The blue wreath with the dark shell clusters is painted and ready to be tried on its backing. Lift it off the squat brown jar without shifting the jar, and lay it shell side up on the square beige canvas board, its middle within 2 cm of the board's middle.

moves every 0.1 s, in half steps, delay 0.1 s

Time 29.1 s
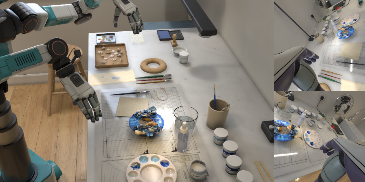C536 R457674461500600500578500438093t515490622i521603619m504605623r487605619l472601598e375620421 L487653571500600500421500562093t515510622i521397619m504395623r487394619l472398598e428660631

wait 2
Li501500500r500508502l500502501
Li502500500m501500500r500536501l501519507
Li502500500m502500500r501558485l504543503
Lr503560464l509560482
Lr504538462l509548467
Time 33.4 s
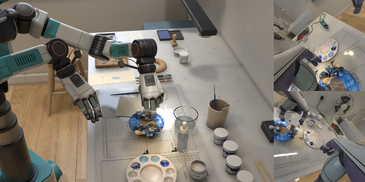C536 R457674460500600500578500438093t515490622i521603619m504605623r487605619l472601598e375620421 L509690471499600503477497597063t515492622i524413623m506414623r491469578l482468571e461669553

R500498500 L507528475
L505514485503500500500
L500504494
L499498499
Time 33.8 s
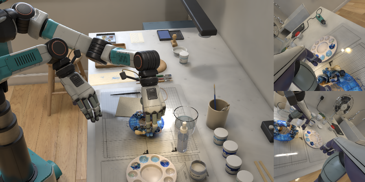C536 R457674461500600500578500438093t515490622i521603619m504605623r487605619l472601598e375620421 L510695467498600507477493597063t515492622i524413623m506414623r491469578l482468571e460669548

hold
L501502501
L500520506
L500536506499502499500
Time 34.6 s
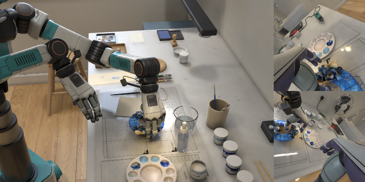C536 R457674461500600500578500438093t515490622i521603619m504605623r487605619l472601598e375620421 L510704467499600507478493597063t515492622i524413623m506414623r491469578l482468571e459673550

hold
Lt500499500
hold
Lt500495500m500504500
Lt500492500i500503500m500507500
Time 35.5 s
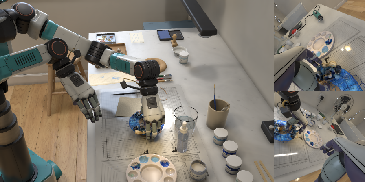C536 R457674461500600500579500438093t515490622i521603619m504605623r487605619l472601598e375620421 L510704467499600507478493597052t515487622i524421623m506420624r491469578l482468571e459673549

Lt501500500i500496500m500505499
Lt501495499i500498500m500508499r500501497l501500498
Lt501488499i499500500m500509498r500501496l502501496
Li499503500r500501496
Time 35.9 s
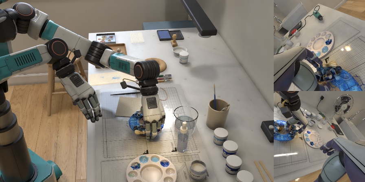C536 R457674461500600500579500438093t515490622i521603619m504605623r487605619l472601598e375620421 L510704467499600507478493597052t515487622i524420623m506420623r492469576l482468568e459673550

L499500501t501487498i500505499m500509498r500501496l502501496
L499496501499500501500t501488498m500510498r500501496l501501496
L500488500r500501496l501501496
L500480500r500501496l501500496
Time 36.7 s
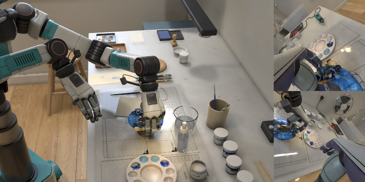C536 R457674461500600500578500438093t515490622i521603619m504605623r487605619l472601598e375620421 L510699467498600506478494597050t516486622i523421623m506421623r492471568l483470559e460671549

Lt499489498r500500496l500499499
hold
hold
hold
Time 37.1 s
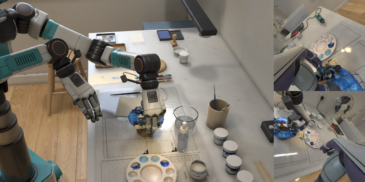C536 R457674461500600500579500438093t515490622i521603619m504605623r487605619l472601598e375620421 L510698467498600506478494597049t515486622i523421623m506421623r492472565l483469557e460671549

hold
L496498498
hold
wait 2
L492498518501502499500
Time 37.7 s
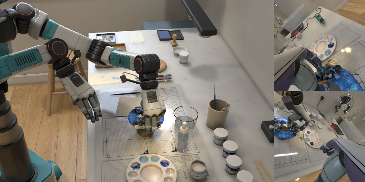C536 R457674461500600500579500438093t515490622i521603619m504605623r487605619l472601598e375620421 L510698467498600506478494597049t515486622i523421623m506421623r492472565l483469557e460671549

L484498536501504499500
L477500558501506499500
L471502572503506500500
L469502579503506500500
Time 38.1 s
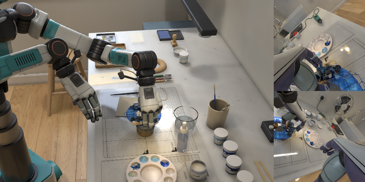C536 R457674461500600500579500438093t515490622i521603619m504605623r487605619l472601598e375620421 L506698476500600507481493598049t515486622i523421623m506421623r492472565l483469557e459675562

L469500579503508500500
L469500579503508500500
L469506579503508500500
L474524569503508500500
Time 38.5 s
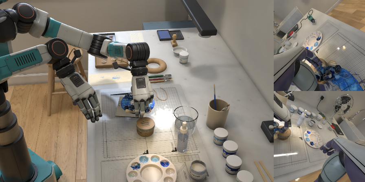C536 R457674461500600500579500438093t515490622i521603619m504605623r487605619l472601598e375620421 L498699496501600509487491599049t515486622i523421623m506421623r492472565l483469557e456677580

L479542554
L487550530501502501500
L495548510500502500500
L499538501
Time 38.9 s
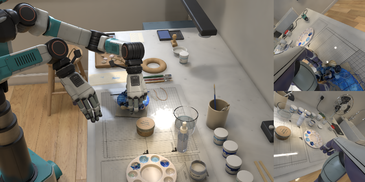C536 R457674461500600500578500438093t515490622i521603619m504605623r487605619l472601598e375620421 L495709503502600509490491599050t515486622i523421623m506421623r492472565l483469557e452680589

L499528501t498489498i501503500r500499498l501500500
L500516500
R499498501 L499508501
hold
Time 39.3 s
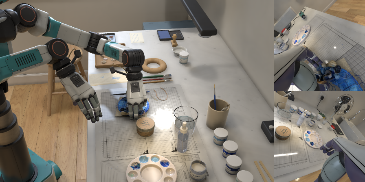C536 R457674461500600500579500438093t515490622i521603619m504605623r487605619l472601598e375620421 L495714504502600509490491599050t514486622i524421623m507420623r492471564l483469557e450681589

R499500499 L500500500
R499498499 L500498497
R499498499
Lt500492499i500502500m500508499
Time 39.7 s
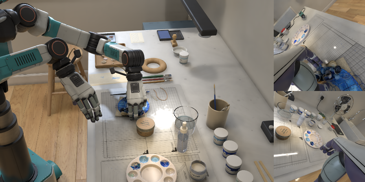C536 R457674461500600500578500438093t515490622i521603619m504605623r487605619l472601598e375620421 L495714503502600509490491599050t514486622i524421623m507420623r492471564l483469557e451681589

L500500500t500497500i500501500m500503500r500500499
L497498500500498500500t500501500i500499500m500499500r500500501
L497490500r499500500
L500482500i500499500m500499500r500500499
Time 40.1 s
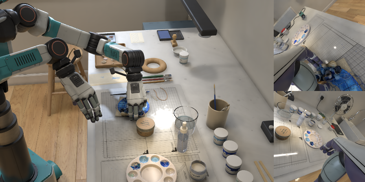C536 R457674461500600500578500438093t515490622i521603619m504605623r487605619l472601598e375620421 L495714503501600509490491599052t514487622i524421623m507419623r493471565l483469557e451681589

L500466500t500501500i500499500m500499500r500500499
L497452500t500503500i500497500m500497500
R500498500 L493436501t500505500i500493500m500495500r500500503l500500505
L487428504r499500503
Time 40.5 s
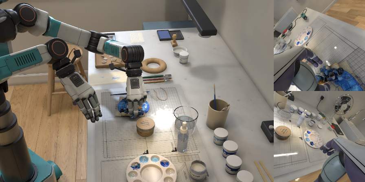C536 R457674461500600500579500438093t515490622i521603619m504605623r487605619l472601598e375620421 L495704503502600509490491599059t514490622i524417623m507415623r493471566l483470558e453678588

L480426505t501501500r499499509l499499509
L473430506i499499500l500499506
L470446506r499498506
L474462504r500499503l500499502
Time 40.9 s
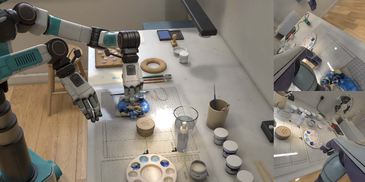C536 R457674461500600500579500438093t515490622i521603619m504605623r487605619l472601598e375620421 L489689504502600509489491599063t515491622i524413623m507413623r492470575l482469566e455673589

L484480503r500499503l500499502
Ll500499502
Ll500499504
hold
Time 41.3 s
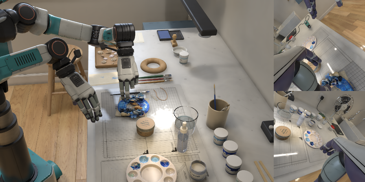C536 R457674461500600500579500438093t515490622i521603619m504605623r487605619l472601598e375620421 L487687504502600509489491599063t515491622i523413623m507413623r492469578l482468568e455672590

Ll500500502
Ll500500501
hold
hold
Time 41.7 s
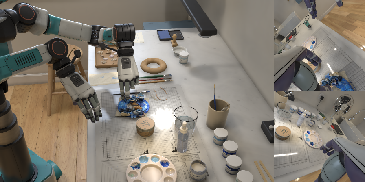C536 R457674461500600500579500438093t515490622i521603619m504605623r487605619l472601598e375620421 L487687504502600509490491599063t515491622i523413623m507413623r492469578l482468570e455672590

hold
hold
hold
hold
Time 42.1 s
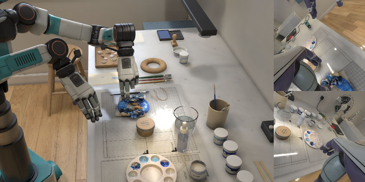C536 R457674461500600500579500438093t515490622i521603619m504605623r487605619l472601598e375620421 L487687504502600509490491599063t515491622i523413623m507413623r492469578l482468570e455672590

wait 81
L499498501
hold
R500500500 L500500500
R500500497 L500498497
hold
hold
L499500501
L498500504
hold
hold
L499498499
hold
hold
hold
hold
hold
hold
hold
hold
hold
hold
hold
hold
hold
hold
hold
hold
hold
hold
hold
hold
hold
hold
hold
hold
hold
hold
hold
hold
hold
hold
hold
hold
hold
hold
hold
hold
hold
hold
R500500500
R501498501
hold
hold
hold
hold
R497500500
done
